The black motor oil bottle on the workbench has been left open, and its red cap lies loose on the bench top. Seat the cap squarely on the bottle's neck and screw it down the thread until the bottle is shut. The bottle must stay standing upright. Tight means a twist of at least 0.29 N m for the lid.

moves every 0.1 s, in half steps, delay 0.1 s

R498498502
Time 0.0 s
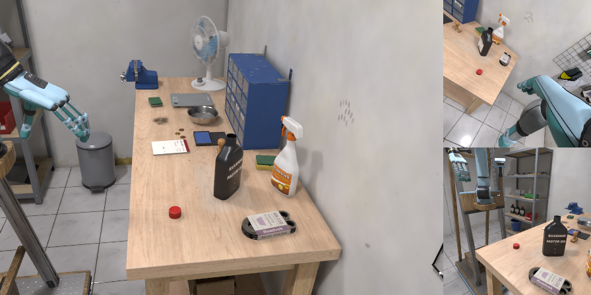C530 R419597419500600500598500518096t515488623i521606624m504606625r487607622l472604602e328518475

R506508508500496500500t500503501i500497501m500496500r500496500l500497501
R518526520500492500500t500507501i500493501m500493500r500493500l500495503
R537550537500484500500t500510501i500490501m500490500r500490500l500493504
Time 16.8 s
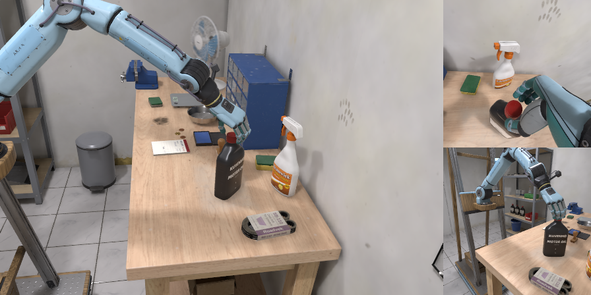C530 R518636506506594534596504471045t515517624i521576626m504576625r488577622l472579609e401549506

R498496500
hold
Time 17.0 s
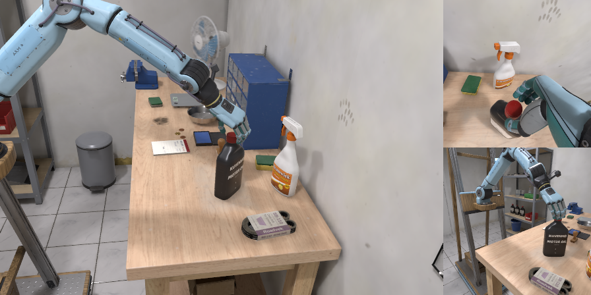C530 R518636506506594534596504471045t515517624i521576626m504576625r488577622l472579609e401549506

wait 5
Rt500504500i500496500m500496500r500496500l500498500
Rt500507500i500492500m500493500r500493500l500494500
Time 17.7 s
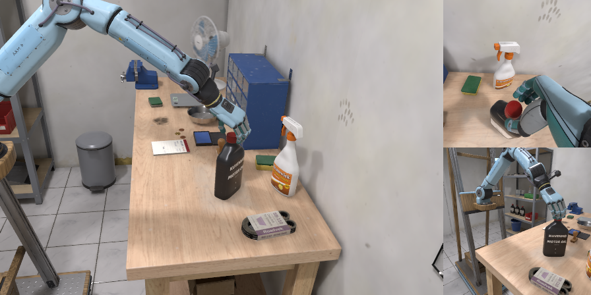C530 R518636506506594534596505471043t515517624i521575626m504575625r488576622l472578609e401549506

Rt500510500i500489500m500490500r500490500l500491500
Rt500510500i500494500m500498500r500495500l500490500
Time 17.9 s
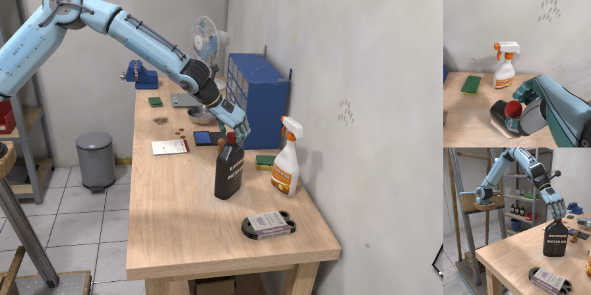C530 R518636506506594534596504471035t515521624i521571626m504572626r488572622l472575610e401549506

Rt500500499i499498499m500499499r500495500l500496500
Rt500505499i499497499m500498499r500496500l500496500
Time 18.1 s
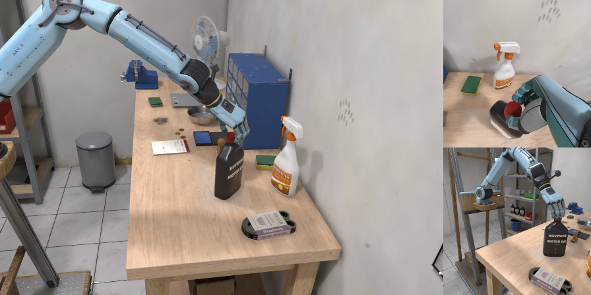C530 R518635506506594534596504471032t515524625i521569626m504571626r488567622l472568610e401549506

Ri499495499
Rt500507499i500495499m501496499r500497500l500497500
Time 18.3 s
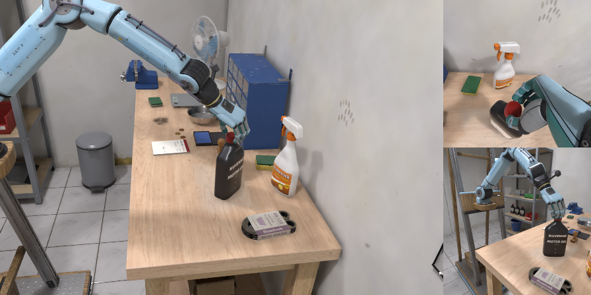C530 R518635506506594534596504471031t515524624i521569626m503570625r488564622l472566610e401549506

Ri500494499m501496499r500498500l501497500
Rt501507498r500498500
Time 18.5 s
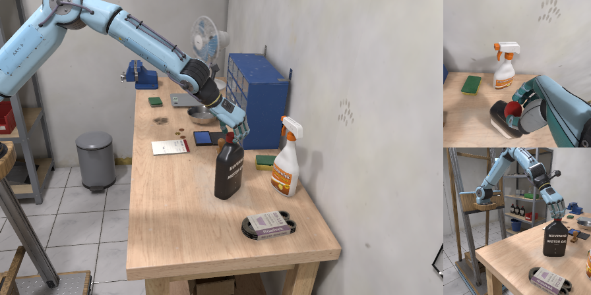C530 R518635506506594534596505471030t515524624i521568626m504570625r488563622l472565610e401549506

hold
Rt500507499i500495499m500496499r500499500
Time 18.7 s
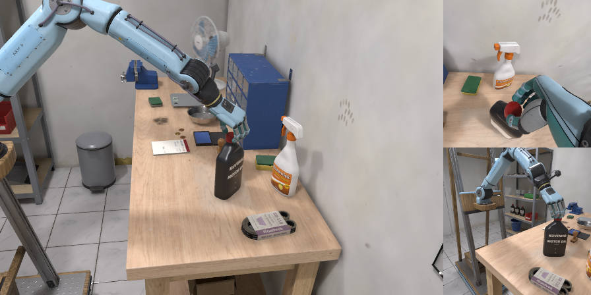C530 R518635506506594534596505471026t516526624i521566625m504569625r488562622l473564610e401549506

Rt500506499i500495499
Rt500507499m500496499
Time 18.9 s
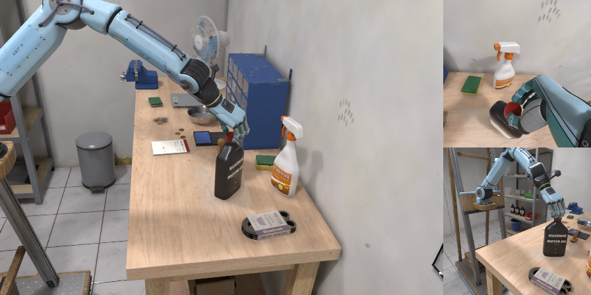C530 R518635506506594534596505471025t516527624i521566625m504568625r488562622l473563610e400549506

Rt500509498i499494498m500495499r500499500l500499500
R496504502t500510498
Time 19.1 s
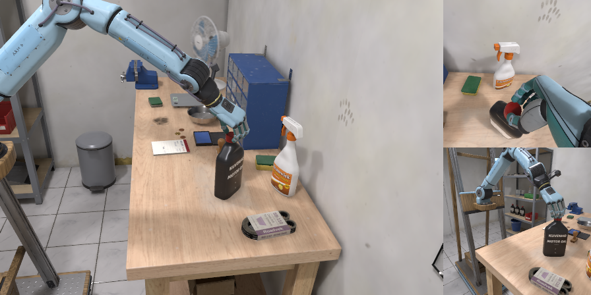C530 R518635506506594534596504471024t516527624i521564625m504569625r488561622l473563610e400549506

R496514502t500511497i499494498m500494498r500499500
R496522502t501513497i500493498
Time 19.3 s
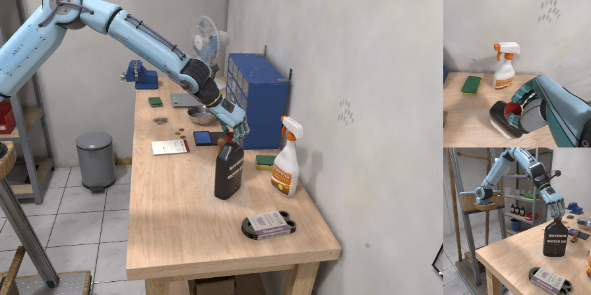C530 R518635506506594534596504471024t516528624i521564625m504568626r488561622l473563610e400549506

R496530502500504500500t501514496i500492498
R496538502500508502500t500515496m500493498
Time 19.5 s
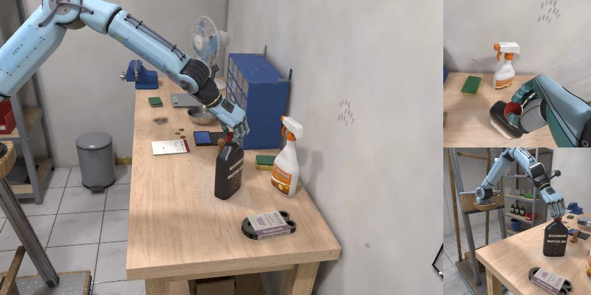C530 R518635505507594534595504470023t517528624i522564625m504568625r488560622l473562610e401548505

R494544504498516502500
R494548506498526504500t500517495i498490497
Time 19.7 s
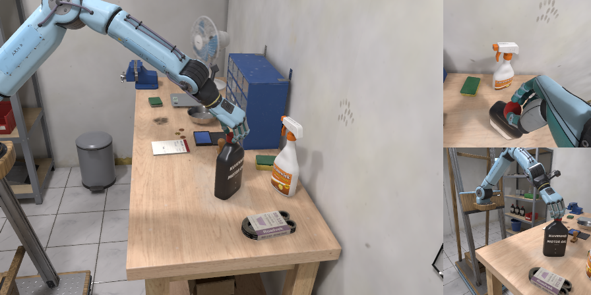C530 R518636505508593535595504468023t517528624i522564625m504568625r488560622l473562610e400549507

R492548508498536504500
R492550508498544504500t499519494i498489497m501493498
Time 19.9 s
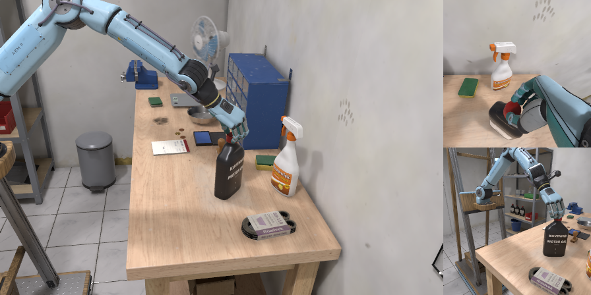C530 R518636505511593534592503462023t518528624i522564625m503568625r488560622l473562610e400550511

R492548510498548504500e492564618
R492548510498552504500t499522493i499488497m501493497
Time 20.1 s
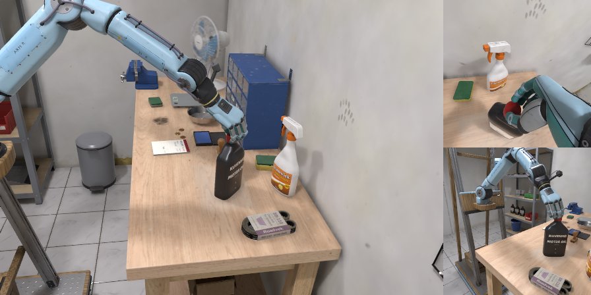C530 R518636505516593533585503448023t519527624i522564624m504567625r488560622l473562610e398553518

R492548512498552506500
R494548512498552506500t499524493i498487497m500492498
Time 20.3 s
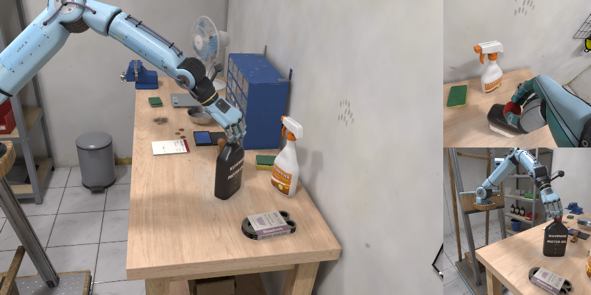C530 R518636505520593531579503439023t519527624i522564624m504567625r488560622l473562610e397557527

R496546512496552506500t499525492m500492498
R496546512496552506500t499526491i498486496
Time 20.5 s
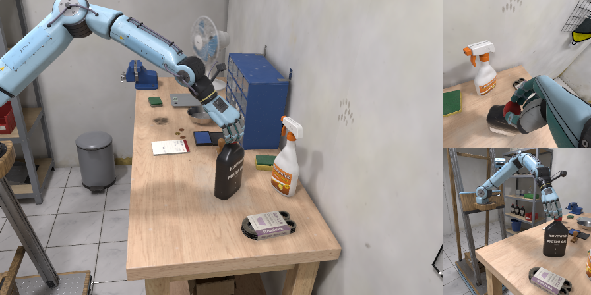C530 R518636505525593527568504426023t519527624i522563625m504566625r488560622l473562610e396563535

R496546512498552506500t499527490m500492497
R496546512498552506500t500528490i498485496
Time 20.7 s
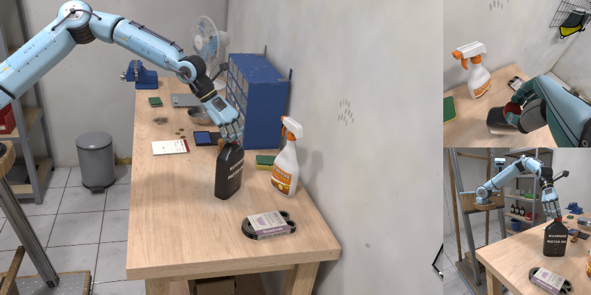C530 R517636505527593524560503420023t519527624i522563625m504566625r488560622l473562610e396570541

R496546512498552506500t499527491i498486496
R496546512498552506500t499525491i498487496
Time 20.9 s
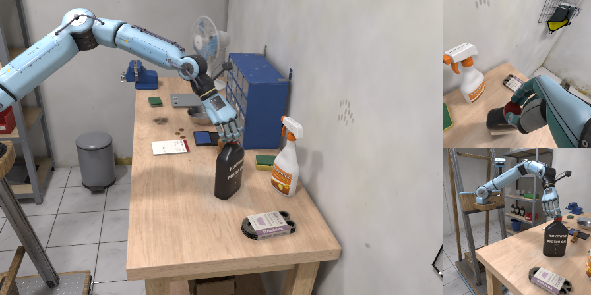C530 R517636505531593519545503411023t519527624i522563625m504566625r488560622l473562610e396576546

R498546512498552506500t499523493i498488497m501493498
R498546512500552506500t499520494i498489497m501494498
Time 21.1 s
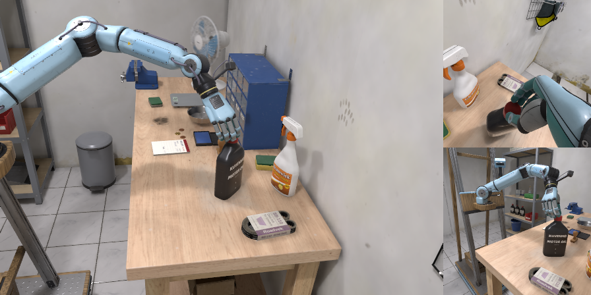C530 R517636505533593516536503407023t518528624i523564625m504567625r488560622l473562610e397582549

R500546510500552506500t499518495i498490498
R500546510500552506500t499517495
